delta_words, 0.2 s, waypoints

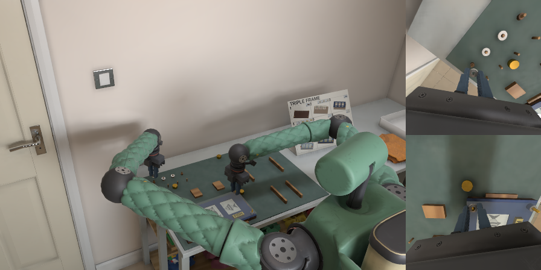R 166 1136 1327, 0 100 0, 67 0 -74, 18. L -222 1124 1426, 0 100 0, 84 1 -54, 18. Base. Camera 1188, 1 53 85, 100 -1 0

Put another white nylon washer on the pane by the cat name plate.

R away 1 open 11 L right 16 up 26 near 28 cw 3 close 5 B500500500
